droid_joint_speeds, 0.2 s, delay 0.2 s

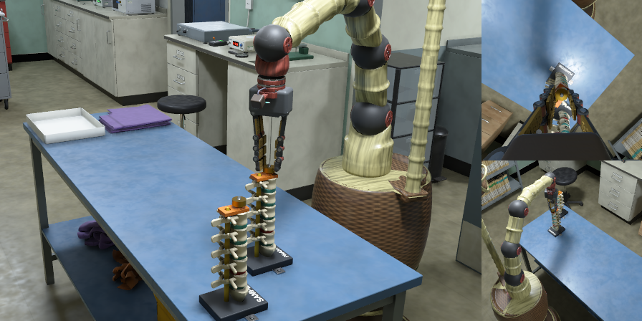R joints -40 14 18 73 0 74 167, 507 402 268, -1 0 -100, -80 60 1, 27. Torso joints 109. Base. Camera 923 1626 749, -25 -90 -35, -96 26 2

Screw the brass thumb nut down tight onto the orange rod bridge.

[0.00, 0.00, 0.00, 0.00, 0.00, 0.00, 0.00, 0.71, 0.000, 0.000, 0.000, 0.00]
